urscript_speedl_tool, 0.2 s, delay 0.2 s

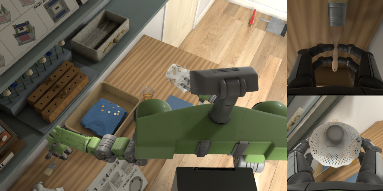R 286 1335 1156, -80 -11 59, 39 65 65, 112, tips 18 -64 147, 18 64 147, -18 64 147, -18 -62 147. L -386 1543 807, 2 100 5, -90 -1 43, 6, tips 19 12 130, 18 -10 130, -18 -13 130, -18 14 130. Base. Camera 1606, 2 78 62, 100 -3 0

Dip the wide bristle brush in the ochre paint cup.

speedl(in_tool([0.015, 0.010, 0.013, -0.33, 0.00, -0.85]), a=5) # right
rq_move(59) # right
set_thumb([0.000, 0.000, 0.000]) # right
set_index([0.000, 0.000, 0.000]) # right
set_middle([0.000, 0.000, 0.000]) # right
set_ring([0.000, 0.000, 0.000]) # right
speedl(in_tool([-0.231, -0.091, -0.084, 0.05, -0.15, -0.59]), a=5) # left
rq_move(255) # left
set_thumb([0.000, 0.000, 0.000]) # left
set_index([0.000, 0.000, 0.000]) # left
set_middle([0.000, 0.000, 0.000]) # left
set_ring([0.000, 0.000, 0.000]) # left
set_base([0.000, 0.000, 0.00])
